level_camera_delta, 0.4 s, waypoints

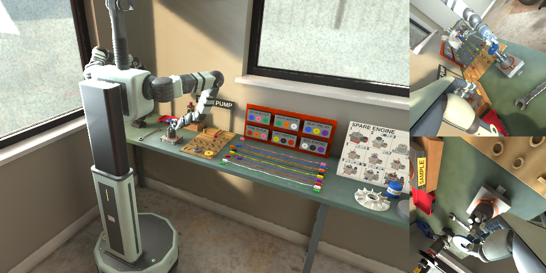R -185 713 1586, -70 -8 70, -10 99 1, 0, tips 12 31 104, 20 43 106, 5 45 106, -8 36 48. L -341 626 1802, 0 100 1, -91 0 42, 81, tips 13 10 103, 18 -89 104, 3 -89 105, -11 -90 102. Base. Camera 1638, 1 46 89, 100 -2 0

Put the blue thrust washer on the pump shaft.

R501515499501500500499t500508497i499497499m500496498r500500500 L500500500 B500500500
